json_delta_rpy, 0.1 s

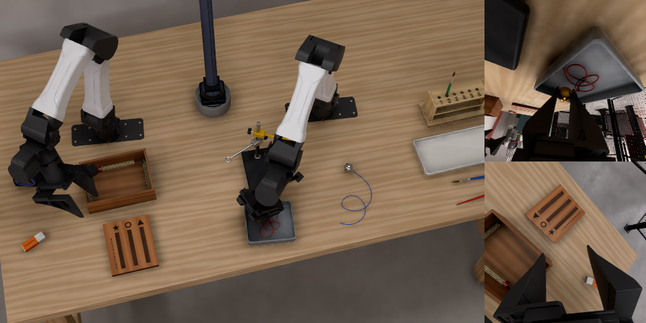R 337 -344 125, 46 27 -85, 84 -45 31, 75. L 380 83 26, 25 -46 -85, 89 46 1, 24. Camera 1253 -71 1922, -48 6 -88, 12 99 0

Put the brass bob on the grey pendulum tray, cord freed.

{"left": {"position": {"x": 1.0, "y": -0.9, "z": 0.0}, "rotation": {"roll": -0.1, "pitch": -0.4, "yaw": 0.0}, "grip": 0.53}}
